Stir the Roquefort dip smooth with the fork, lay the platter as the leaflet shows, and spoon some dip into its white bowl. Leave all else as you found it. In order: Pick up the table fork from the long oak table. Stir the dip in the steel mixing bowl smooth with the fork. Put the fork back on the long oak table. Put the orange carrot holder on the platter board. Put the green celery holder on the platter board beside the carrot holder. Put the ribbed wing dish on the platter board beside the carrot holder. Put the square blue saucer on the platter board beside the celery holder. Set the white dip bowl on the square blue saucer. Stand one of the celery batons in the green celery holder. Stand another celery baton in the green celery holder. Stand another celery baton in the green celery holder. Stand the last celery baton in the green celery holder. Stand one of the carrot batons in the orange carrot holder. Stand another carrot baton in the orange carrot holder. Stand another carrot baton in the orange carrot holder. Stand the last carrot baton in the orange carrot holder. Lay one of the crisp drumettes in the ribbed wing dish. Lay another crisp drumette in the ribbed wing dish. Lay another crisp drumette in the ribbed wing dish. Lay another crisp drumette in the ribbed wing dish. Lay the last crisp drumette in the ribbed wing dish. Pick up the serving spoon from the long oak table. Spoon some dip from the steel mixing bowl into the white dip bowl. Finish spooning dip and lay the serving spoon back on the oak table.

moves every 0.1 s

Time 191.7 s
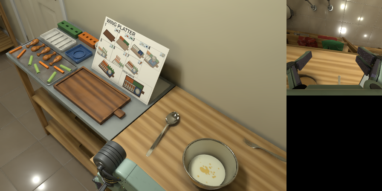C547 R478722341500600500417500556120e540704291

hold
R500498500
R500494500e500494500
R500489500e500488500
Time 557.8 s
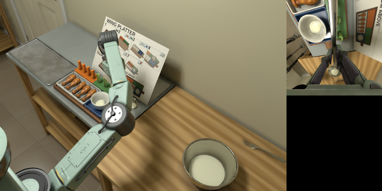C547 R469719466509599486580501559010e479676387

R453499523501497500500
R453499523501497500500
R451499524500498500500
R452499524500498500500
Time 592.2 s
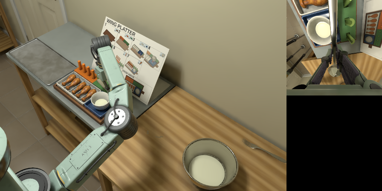C547 R468722459510599487581500559010e485676381

R557497461500503500500
R557496461500504501500
R555496461499504501500e520503460
R555496461499503500500
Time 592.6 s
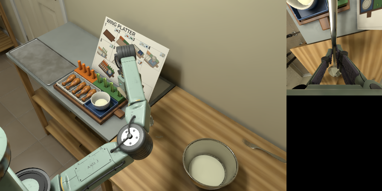C547 R492721442508599486584501554010e496676362

R555497462500503499500
R556496461500504499500
R556496461499504500500
R556497461499503500500
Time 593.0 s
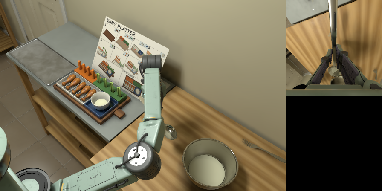C547 R516719426507599486587501550010e501677347

R555497461500503500500
R556496460500504499500
R556497461500504499500
R552502465500503499500
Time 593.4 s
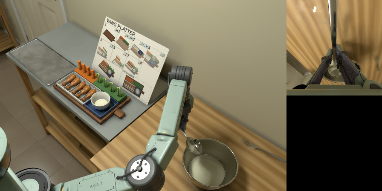C547 R541718409506599486589501545010e503678337

R546506469501502500500
R526500484507501503500
R506491500514501506500
R497484507515500507500
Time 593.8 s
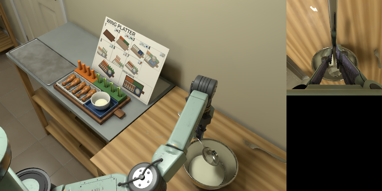C547 R553718402501600497590501543010e504680331

R496484506513500507500
R498488505510500505500
R498491503507500504500
R499495502504500502500
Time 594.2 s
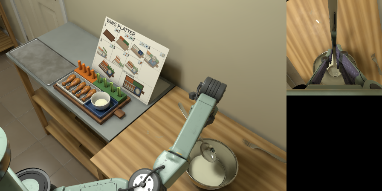C547 R552712404493599512590501544010e504682329

R500498501
R500499501
R500499500500500500500
hold
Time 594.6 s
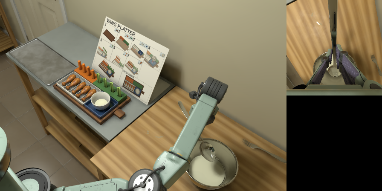C547 R552712404492599513590501544010e504682329

R500500500
hold
hold
R500500499502500501500
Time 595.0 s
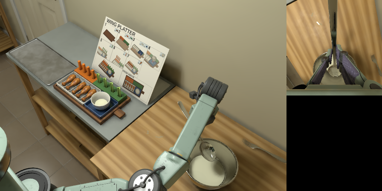C547 R552712404492599513590501544010e504682329

R501500498505500503500
R502501496509500505500
R502502495514500507500
R503502494519500509500
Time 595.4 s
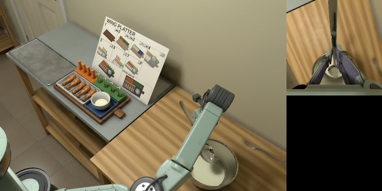C547 R552712403485595526590502544010e505686323

R504502492522500511500
R504502492523500512500
R504502492522500512500
R503501493519500510500
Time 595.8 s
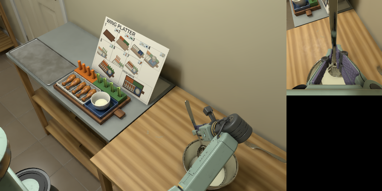C547 R554713400470578555589503545010e507699313

R503502494517500508500
R502508496512500506500
R501515497507500503500
R500515499503500501500
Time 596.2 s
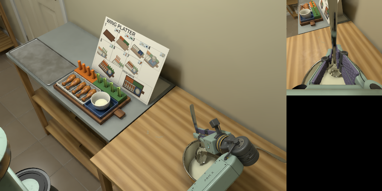C547 R555716398464563568589502545010e506709309

R501513499499500500500
R503516495487500494500
R505521489476500488500
R507522484472500486500
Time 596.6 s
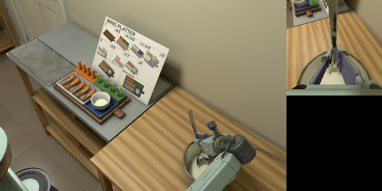C547 R556724395470576557589502545010e506706309

R509523482471500486500
R507513486472500486500
R504499493473500486500
R500488500472500486500
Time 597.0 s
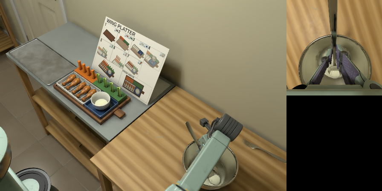C547 R559729390488597520590502544010e506694314

R497485506472500486500
R495483510479500489500
R495483510488500494500
R497488506495500497500
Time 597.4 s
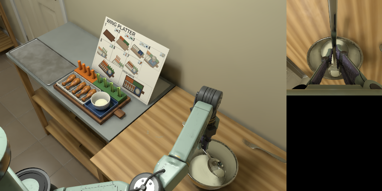C547 R557722393504599490590501543010e505682327

R499495502498500499500
hold
R500499500499500500500
R500499500498500499500
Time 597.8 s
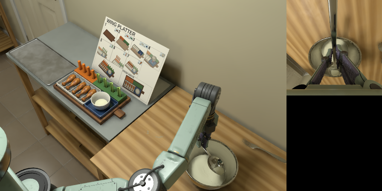C547 R557721393505599488590501543010e504681328

hold
R500500500498500499500
R499501501
R495500506499499499500
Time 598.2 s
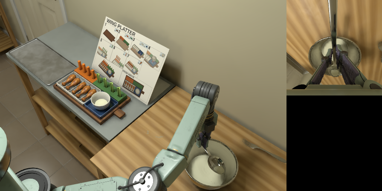C547 R557721393506599485590501543010e504681329

R489500512
R479499522500499500500
R471499531500498500500
R466499537499497500500
